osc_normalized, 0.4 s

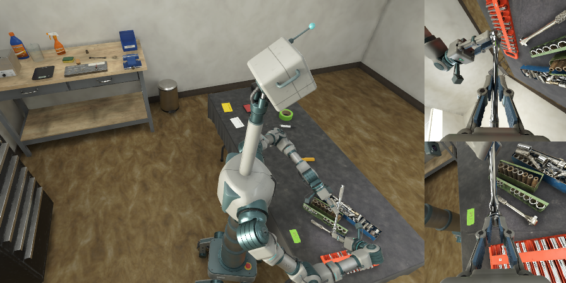R 512 -34 137, -32 67 -67, 94 16 -29, 13. L 507 70 209, 62 -65 -45, 23 69 -68, 11. Base. Camera -98 -693 1427, -5 71 -71, 100 8 1

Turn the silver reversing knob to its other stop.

[0.000, 0.000, 0.000, 0.000, 0.000, 0.000, 1.00, 0.000, 0.000, 0.000, 0.000, 0.000, 0.000, 1.00, 0.000, 0.000, 0.000]
